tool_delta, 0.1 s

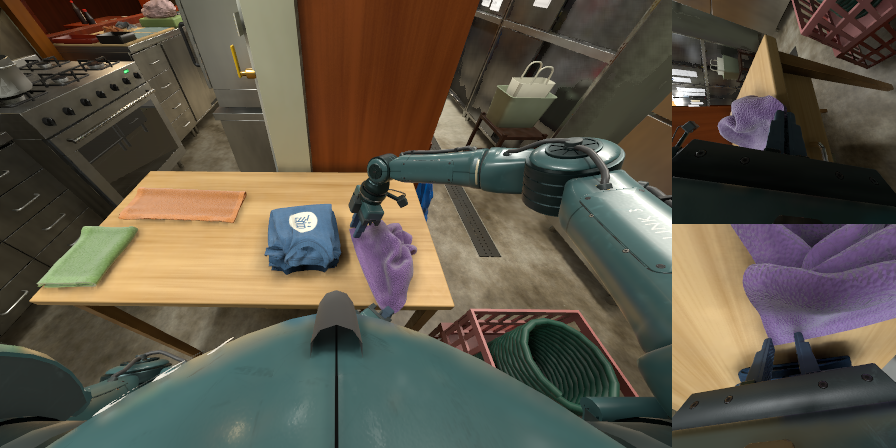R 58 506 424, -25 97 -6, 19 -1 -98, 29. L 117 522 184, 63 50 59, -36 87 -35, 3. Base. Head 0 49. Camera 1330, 0 75 66, 100 0 0

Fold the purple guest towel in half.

R500500502 L500500500500500500498 B500500500 E500500
